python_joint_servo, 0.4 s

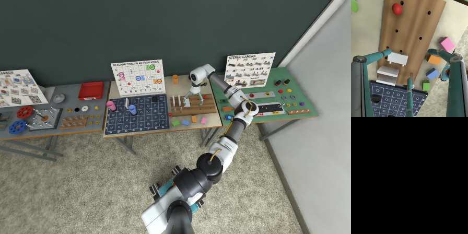R joints 74 79 -69 82 -94 93 46, 489 -530 113, 0 0 -100, -72 69 0, 117, tips 0 -65 200, 56 33 200, -56 33 200. Torso joints 345. Base. Head -36 62. Camera 63 -50 1031, 38 -27 -89, -59 -81 0
arm.servo_j([1.293, 1.381, -1.197, 1.438, -1.642, 1.619, 0.811])
arm.gripper.move(0.117)
arm.move_thumb(0.000, -0.065, 0.200)
arm.move_index(0.056, 0.033, 0.200)
arm.move_middle(-0.056, 0.033, 0.200)
torso.move(0.345)
base.move(0.000, 0.000, 0.000)
head.move(-0.631, 1.084)

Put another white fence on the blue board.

arm.servo_j([1.282, 1.333, -1.198, 1.332, -1.662, 1.596, 0.382])
arm.gripper.move(0.118)
arm.move_index(0.056, 0.032, 0.200)
arm.move_middle(-0.056, 0.033, 0.199)
head.move(-0.628, 1.084)
